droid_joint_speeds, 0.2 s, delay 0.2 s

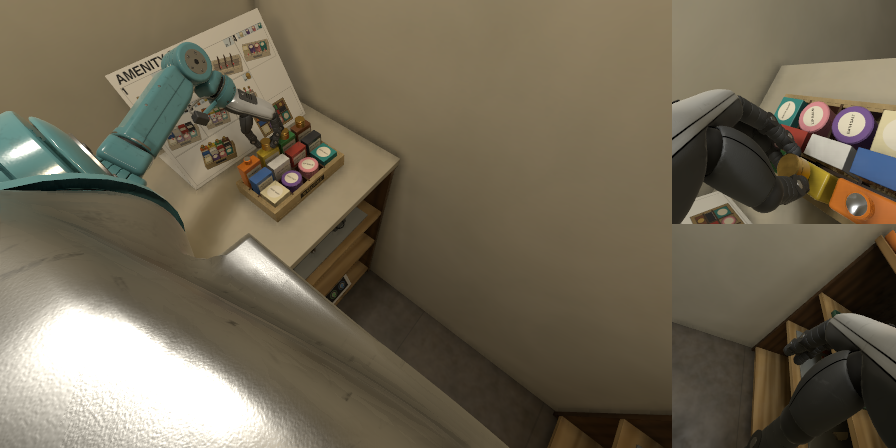R joints -46 -1 9 104 -21 -23 41, 138 -320 735, 0 0 -100, 88 -48 0, 96, tips 15 -12 123, 21 106 124, 4 106 125. L joints 3 48 23 81 74 -79 -55, 391 529 974, -1 0 -100, -85 53 1, 17, tips 16 -30 124, 24 -62 125, 5 -62 124. Torso joints 431. Base. Head 40 58. Camera 85 44 1473, 40 34 -85, 65 -76 0

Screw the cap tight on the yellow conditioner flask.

[-0.01, 0.00, 0.00, 0.00, 0.00, 0.01, 0.00, 0.00, 0.000, 0.000, 0.000, 0.000, 0.000, 0.000, 0.000, 0.000, 0.000, 1.09, 0.01, -0.91, -1.03, -0.11, -0.76, -1.54, 0.98, 0.000, 0.000, 0.000, 0.000, 0.000, 0.000, 0.000, 0.000, 0.000, 0.000, 0.000, 0.000, 0.00, 0.00, 0.00]
